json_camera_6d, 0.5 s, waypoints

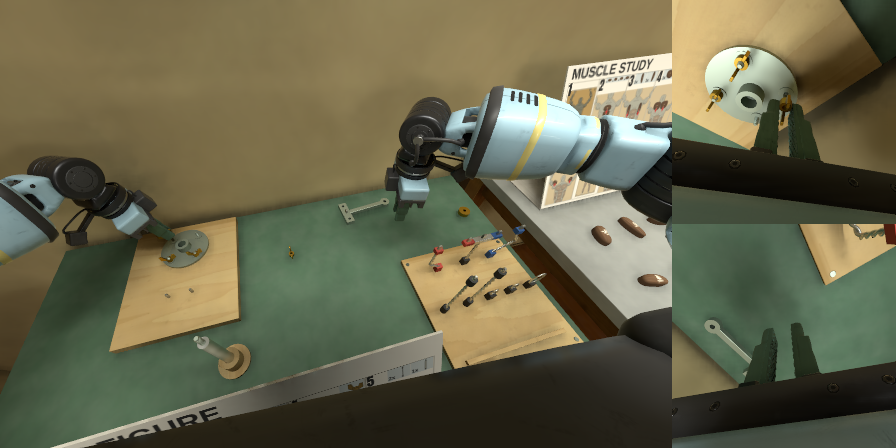R 143 -28 566, 0 62 78, -4 78 -62, 17. L -405 20 594, 18 46 87, -71 -55 44, 12. Base. Head -10 52. Camera 530, 0 -62 -79
{"right": {"position": [0.143, -0.028, 0.566], "rotation": [0.999, 0.031, -0.021, -0.037, 0.784, -0.619], "gripper": 0.017}, "left": {"position": [-0.405, 0.020, 0.594], "rotation": [-0.681, 0.697, -0.227, -0.709, -0.548, 0.444], "gripper": 0.012}, "base": [0.000, 0.000, 0.000], "head": [-0.174, 0.907]}

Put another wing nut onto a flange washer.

{"right": {"position": [0.143, -0.028, 0.566], "rotation": [0.999, 0.038, -0.022, -0.044, 0.788, -0.615], "gripper": 0.017}, "left": {"position": [-0.402, 0.020, 0.600], "rotation": [-0.680, 0.697, -0.226, -0.710, -0.548, 0.443], "gripper": 0.000}, "base": [0.000, 0.000, 0.000], "head": [-0.174, 0.907]}
